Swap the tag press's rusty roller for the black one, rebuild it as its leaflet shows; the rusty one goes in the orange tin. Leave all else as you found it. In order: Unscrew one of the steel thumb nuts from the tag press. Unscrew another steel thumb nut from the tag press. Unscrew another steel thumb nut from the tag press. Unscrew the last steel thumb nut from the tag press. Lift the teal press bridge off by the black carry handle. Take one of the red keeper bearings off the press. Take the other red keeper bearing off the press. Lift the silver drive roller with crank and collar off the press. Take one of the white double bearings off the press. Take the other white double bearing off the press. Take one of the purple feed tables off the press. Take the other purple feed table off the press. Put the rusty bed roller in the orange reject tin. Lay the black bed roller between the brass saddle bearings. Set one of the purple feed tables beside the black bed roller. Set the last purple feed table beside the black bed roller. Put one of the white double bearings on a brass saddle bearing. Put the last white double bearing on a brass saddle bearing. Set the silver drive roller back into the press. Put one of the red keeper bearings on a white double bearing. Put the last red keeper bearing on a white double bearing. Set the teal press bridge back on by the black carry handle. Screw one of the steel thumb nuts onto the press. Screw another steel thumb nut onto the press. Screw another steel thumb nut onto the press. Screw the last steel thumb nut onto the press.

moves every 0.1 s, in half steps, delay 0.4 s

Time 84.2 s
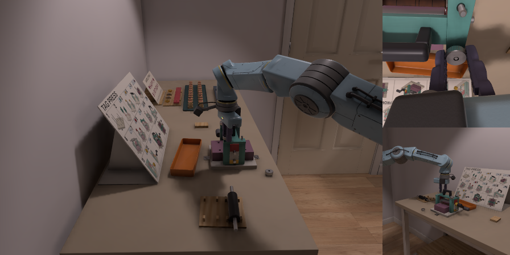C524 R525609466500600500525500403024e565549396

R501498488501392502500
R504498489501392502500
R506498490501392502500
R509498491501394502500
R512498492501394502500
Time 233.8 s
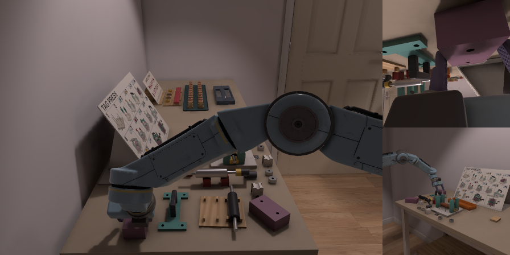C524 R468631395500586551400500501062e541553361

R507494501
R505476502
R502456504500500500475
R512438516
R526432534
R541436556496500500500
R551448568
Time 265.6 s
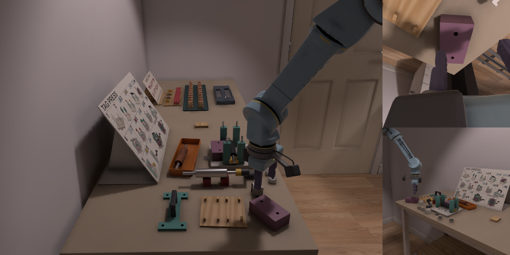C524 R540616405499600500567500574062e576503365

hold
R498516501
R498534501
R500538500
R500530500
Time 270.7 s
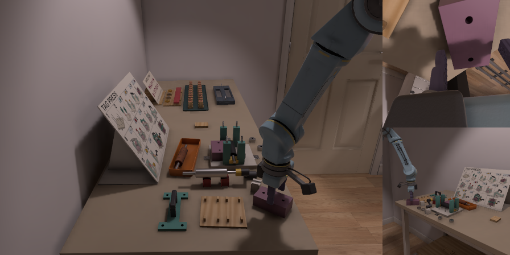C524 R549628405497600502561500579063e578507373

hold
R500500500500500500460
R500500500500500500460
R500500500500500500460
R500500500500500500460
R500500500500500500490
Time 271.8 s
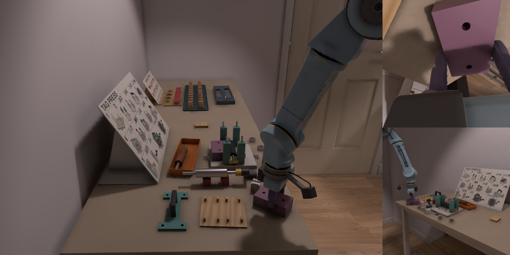C524 R550631406497600502561500579053e577509375

hold
R500474500
R499448503
R496434520500506500500
R491434540497514499500
R487434564497524499500
R486434580500530500500
R482438591500532500500
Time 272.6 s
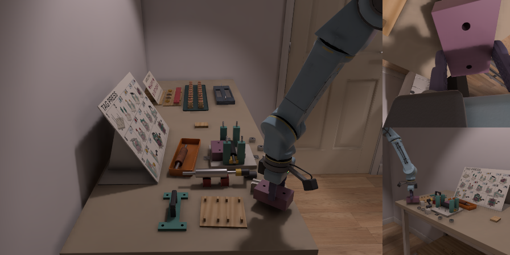C524 R550625406497600503562500579052e579505373

R482446596500534500500
R481452598502536499500
R481458598502536499500
R481462603500536500500
R482470604500538500500
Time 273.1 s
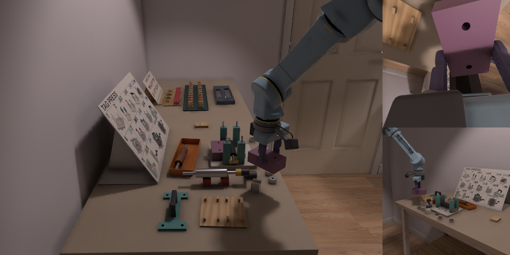C524 R546606426498600502580500560052e582503373

R483480597501536502500
R482488591501532502500
R485500583500530500500
R487516573500526500500
R490530565501524502500
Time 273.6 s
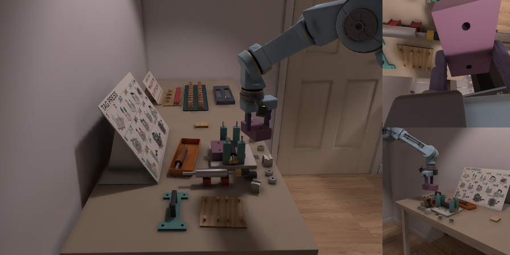C524 R541595453500600503596500529052e578515384

R491548551501518502500
R493566532500512500500
R496566515
R498554505
R500548500
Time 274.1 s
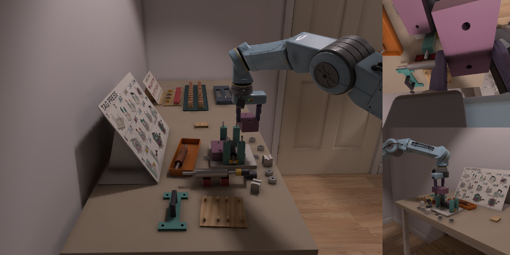C524 R537599474500600503600500504052e576538400

R500546500
R500540500
R500528500
R501516497
R500506500
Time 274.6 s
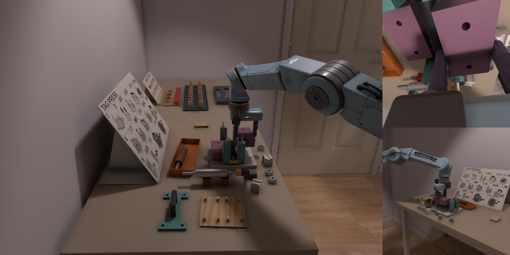C524 R537615477500600503600500500052e575551405

hold
hold
hold
R502500499
R501504497
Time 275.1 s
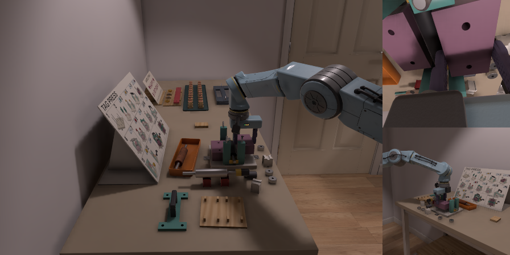C524 R537620477500600503600500500052e575554405

R499508498
R500510500
R500510500
R500510500
R500514500500502500500
R502514499
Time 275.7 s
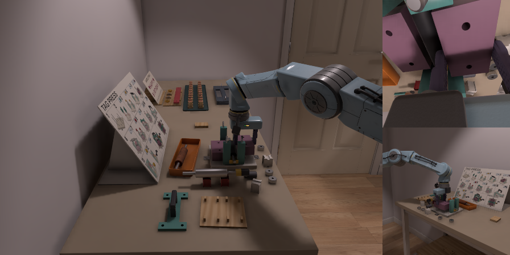C524 R537621476500600503600500500052e574554405

hold
hold
R502502499500500500510
R500502500500500500509
hold
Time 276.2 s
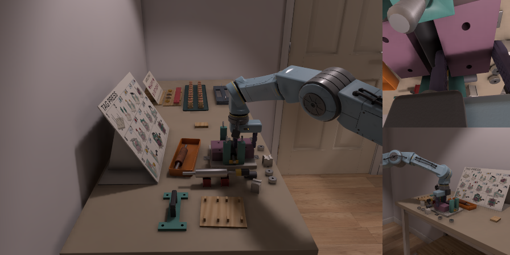C524 R537624477500600503600500500052e574555405

R500500500
hold
hold
R499498498
R497494499
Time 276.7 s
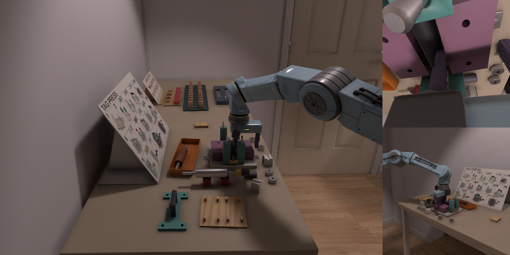C524 R537625477500600503600500500062e574555405

R498486501
R502478499502496499472
R509476496506484499500
R517478489512468501500
R527484487518456505500
R532490484521448507500
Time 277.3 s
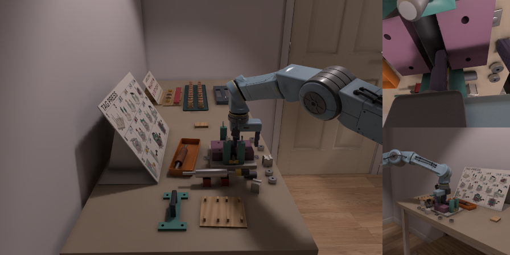C524 R537623477500600504600500500062e574555405

R535494481522442509500
R539498479524434513500
R544502476526428516500
R542502477523432520500
R537502480517438521500e618474536
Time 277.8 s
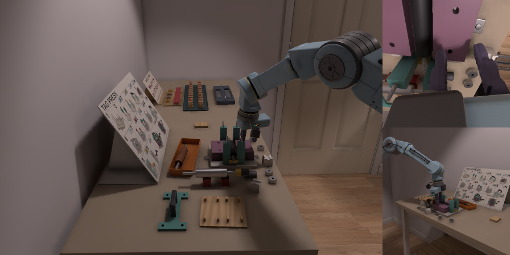C524 R543618473492598517593501537034e578536400

R533502482514442520500e614494538
R531506482511444522500e619514542
R531506482507444523500e627532545
R534508483505446524500e628546544
R531508485504454522500
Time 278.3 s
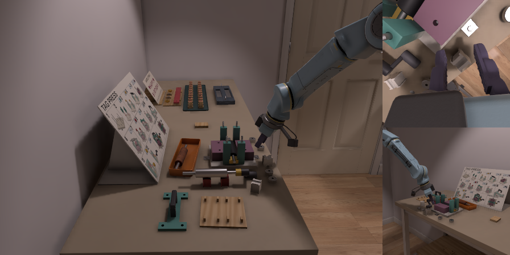C524 R554619467464591522553500585034e603520404

R523510489503464519500
R513508496501478511500
hold
hold
R500516500
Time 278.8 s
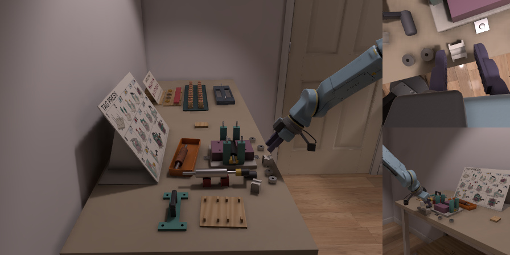C524 R562621462441581505507500600034e634528415

R500530500
R500536500
R500536500
R500526504
R499512507
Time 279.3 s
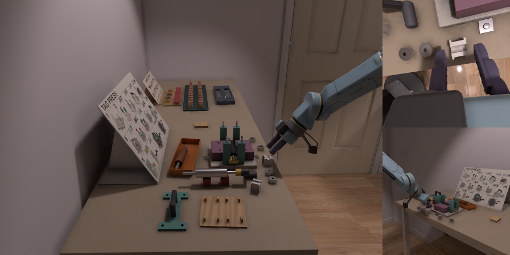C524 R563624461439579501501500600034e640533417

R501502506
hold
hold
R500500500500500500466
hold
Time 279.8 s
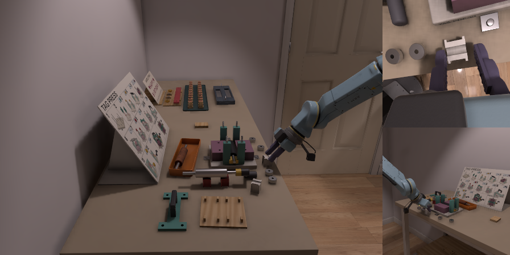C524 R563631462438579501501500600034e640539419

hold
hold
hold
hold
hold
hold
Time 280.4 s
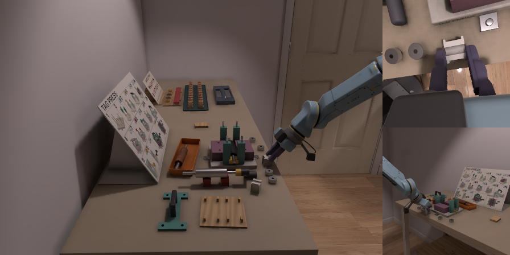C524 R563631463438579501501500600024e640539420

R500486500
R498470501
R486444513
R470422530
R451418546
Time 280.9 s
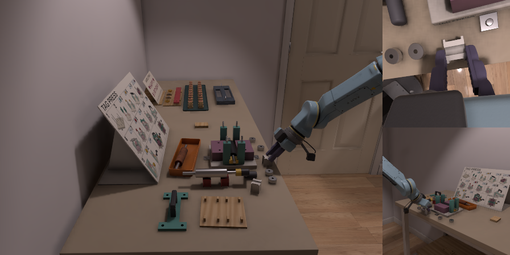C524 R563631463438579501501500600023e640539420

R439424557
R432432562
R435440563498500501500
R441452558
R449466551500500500500
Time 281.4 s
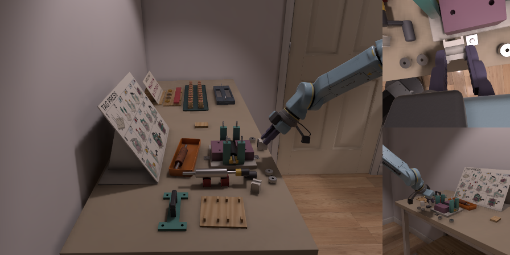C524 R557615469439579501501500600023e633532417

R453472545
R459484540
R467500532
R482516518
R494528505
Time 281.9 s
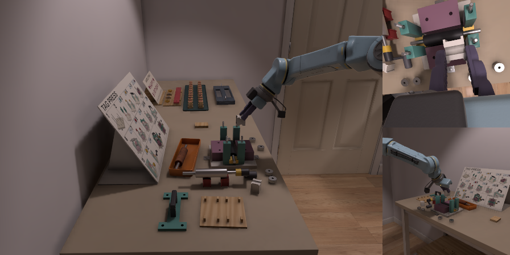C524 R541601483438579500500501600023e614540418

R501532502
R501526502
R500516500
hold
hold
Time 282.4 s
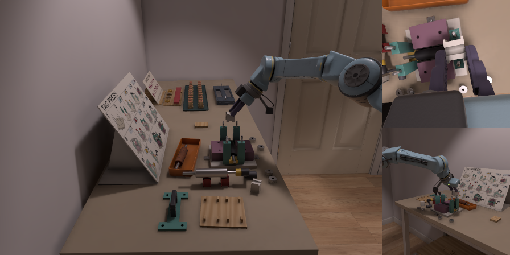C524 R533601491439579500500500600023e603554420

hold
hold
R498504501
R498506501
R497510499
R500508500
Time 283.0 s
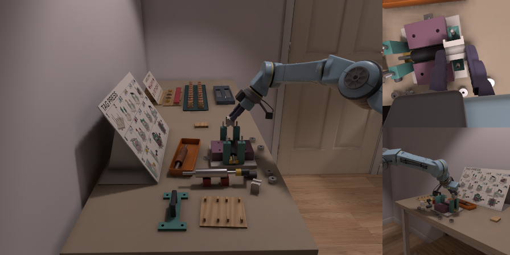C524 R533605491438579500500500600023e603555420

R500510500
R500510500
hold
hold
R497502499
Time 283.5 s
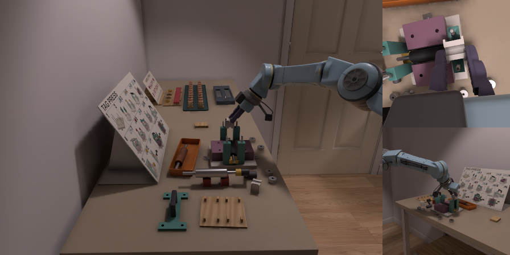C524 R533606491438579500500500600023e603556420

R497496499
R497494499
R497496499
hold
hold
hold
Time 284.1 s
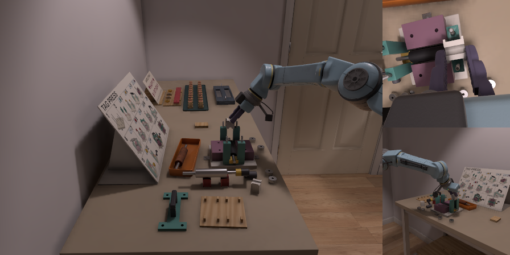C524 R533606491438579500501500600023e603556420

hold
R500502500
R500506500
R500508500
R500510500
R500512500
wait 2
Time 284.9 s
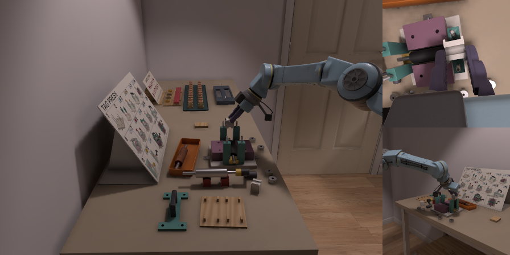C524 R532606491438579500500500600023e603556420

R500504500
R500498500
R503498501
R504498500
hold
hold
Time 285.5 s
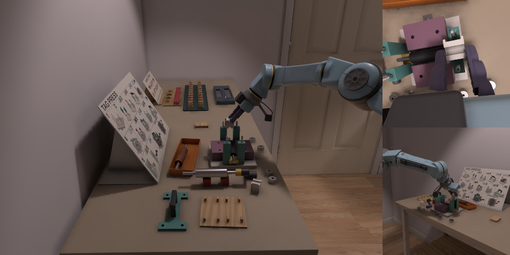C524 R532606491438578500500500600023e603556420

hold
hold
R500502500
R500506500
R500508500
R500508500
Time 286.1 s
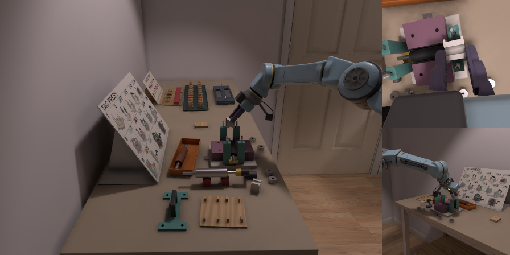C524 R533606491439579500500500600023e603556420

hold
R500502500
hold
hold
R500516500
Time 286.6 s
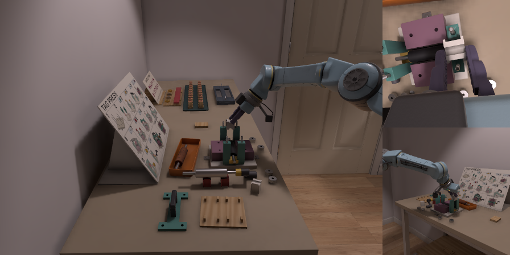C524 R533607491439579500500500600023e603556420

R500534500
R500548500
R500552500
R500546500
R500536500
R500518500
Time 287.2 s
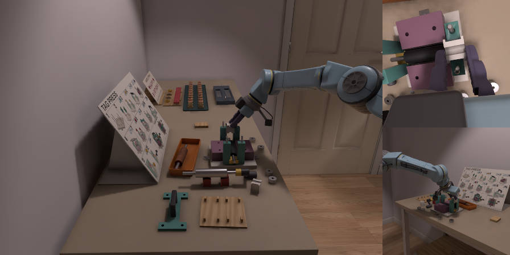C524 R533611491439579500500500600023e604558421

R500506500
hold
hold
R500500500
hold
